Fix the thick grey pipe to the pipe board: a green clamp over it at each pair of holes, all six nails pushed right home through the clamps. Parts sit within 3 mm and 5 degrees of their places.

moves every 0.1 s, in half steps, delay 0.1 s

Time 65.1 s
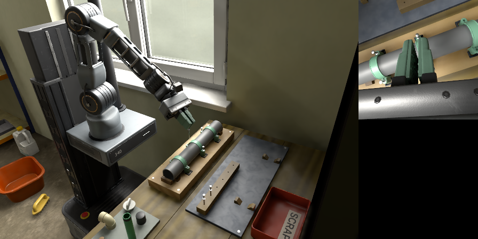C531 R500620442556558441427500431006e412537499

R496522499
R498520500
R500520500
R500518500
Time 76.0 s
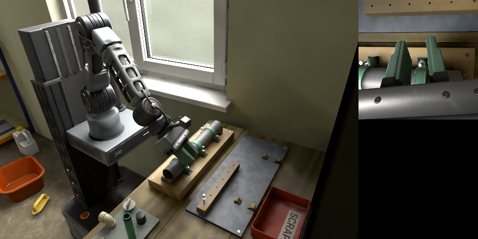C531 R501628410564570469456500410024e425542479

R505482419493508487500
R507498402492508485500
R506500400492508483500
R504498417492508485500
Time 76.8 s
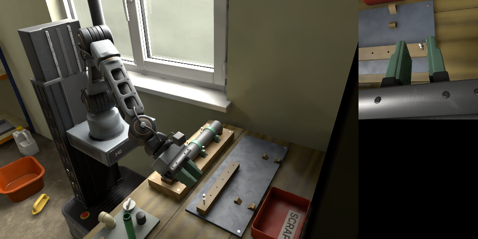C531 R502626383570557458449500414024e429550465

hold
R509510496
R520522491
R530534486
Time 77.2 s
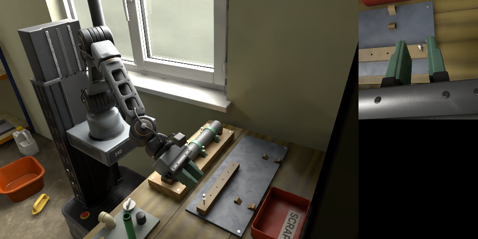C531 R504628382570557458449500414024e431551463

R530536486500500500477
R524534488
R515526492
R505514497
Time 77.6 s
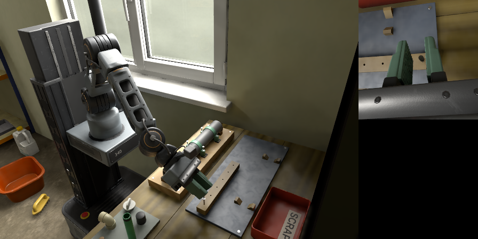C531 R509635380570558458449500414011e435556458

hold
hold
hold
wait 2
R500480500
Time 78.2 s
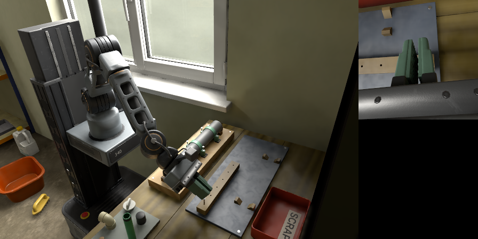C531 R509635380571557458449500414006e435556458

R500456500
R498428507
R494418516
R485426541500498500500
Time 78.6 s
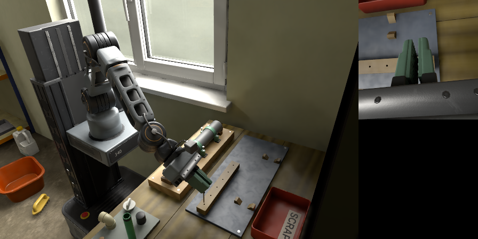C531 R509625381570557458449500414006e432551464

R475446566
R466472587500498500500
R463490600
R460500605500496500500
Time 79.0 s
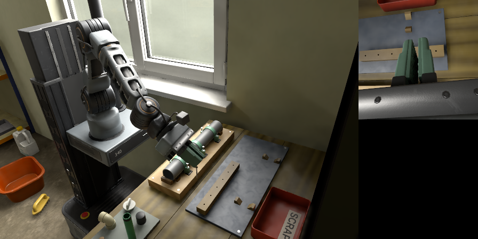C531 R503615395571557459450500414006e424542478

R460502605
R460504605
R462504598500498502500
R470504578
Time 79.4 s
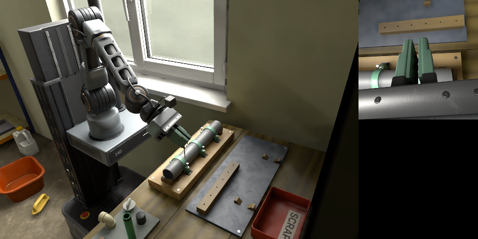C531 R495615417572557460451500413006e414538493

R480504552
R490504527500498500500
hold
hold
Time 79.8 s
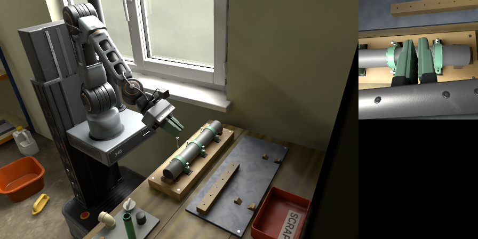C531 R492615427572557460452500412006e410537498

hold
R490504494
R480512486
R474520480
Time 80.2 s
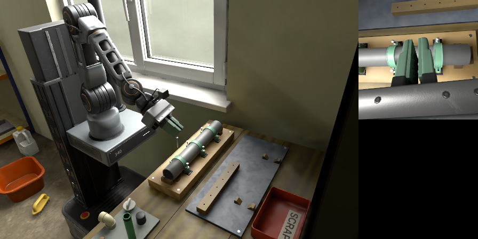C531 R491615426572557461452500412006e410537498

R474526480
R480528486
R490526494
R498522499
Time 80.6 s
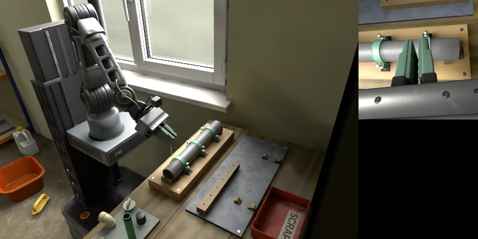C531 R486621422572557461452500412006e412537494

R500520498
R500518498
R500518500
hold
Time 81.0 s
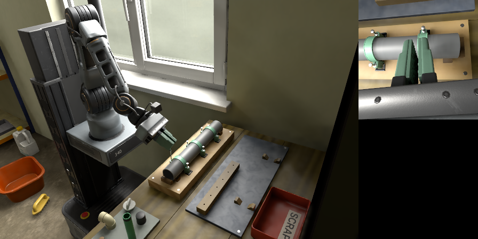C531 R486625422572557461452500412006e414538492

hold
R500500500
hold
R500502500
R500510500
